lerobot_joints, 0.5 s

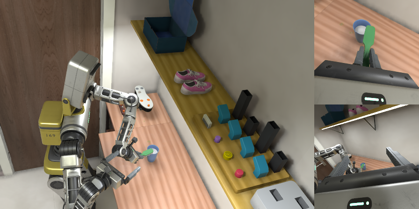R joints 11 54 62 119 -58 88 -13, 300 -360 1300, 68 73 -7, 73 -68 2, 110. L joints 90 -12 -117 96 -123 101 143, 410 -25 911, 64 38 -67, 51 -86 -1, 17. Torso joints 438. Base. Camera 226 -1117 2315, 15 73 -66, 99 -8 14
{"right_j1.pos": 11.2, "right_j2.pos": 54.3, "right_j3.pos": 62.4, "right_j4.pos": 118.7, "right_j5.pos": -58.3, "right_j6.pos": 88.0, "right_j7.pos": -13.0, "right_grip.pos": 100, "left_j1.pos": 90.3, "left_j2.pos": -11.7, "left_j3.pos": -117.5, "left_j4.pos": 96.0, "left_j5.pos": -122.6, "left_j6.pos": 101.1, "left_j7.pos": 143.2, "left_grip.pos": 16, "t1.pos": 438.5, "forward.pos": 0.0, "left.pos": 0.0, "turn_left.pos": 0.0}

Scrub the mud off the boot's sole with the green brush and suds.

{"right_j1.pos": 11.4, "right_j2.pos": 54.6, "right_j3.pos": 62.4, "right_j4.pos": 118.5, "right_j5.pos": -58.3, "right_j6.pos": 87.9, "right_j7.pos": -12.9, "right_grip.pos": 100, "left_j1.pos": 74.4, "left_j2.pos": -17.4, "left_j3.pos": -123.0, "left_j4.pos": 81.5, "left_j5.pos": -138.1, "left_j6.pos": 94.5, "left_j7.pos": 136.9, "left_grip.pos": 0, "t1.pos": 437.2, "forward.pos": 0.0, "left.pos": 0.0, "turn_left.pos": 0.0}
